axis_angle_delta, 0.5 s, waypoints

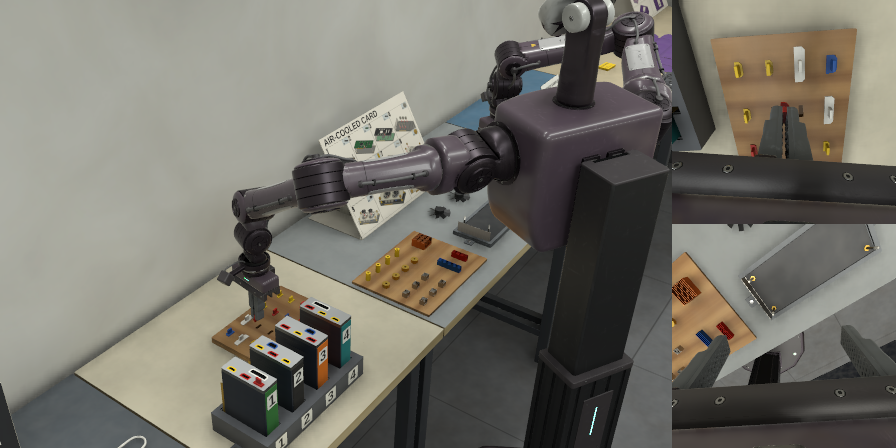R 476 -158 238, 0 0 -100, 0 -100 0, 110. L 318 585 81, -1 1 -100, 94 33 0, 3. Base. Camera -1050 1032 1221, 77 -36 -53, -42 -91 0

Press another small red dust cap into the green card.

right position: -0.1 0.0 0.0; rotation: 0.16 -0.99 -0.05 0.1
left position: -10.6 4.7 8.3; rotation: -0.01 0.00 -1.00 34.6; gripper: 0.0
base: 0.0 0.0 0.0
